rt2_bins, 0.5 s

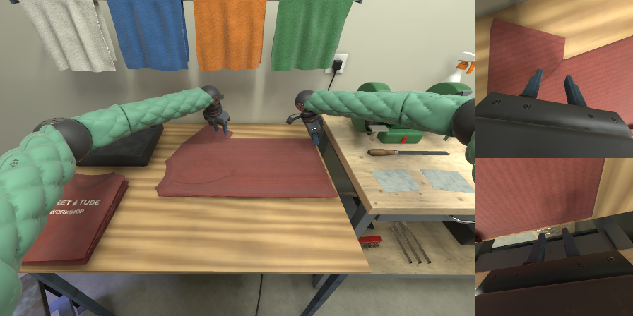R 942 -352 841, 0 -38 -93, 100 1 0, 32. L 1012 78 848, 26 -16 -95, -52 -85 0, 44. Base. Head 0 41. Camera 152 -2 1437, 75 0 -67, 0 -100 0

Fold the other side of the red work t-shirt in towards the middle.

0 168 126 119 128 128 128 181 184 153 116 111 102 129 160 128 128 128 128 128
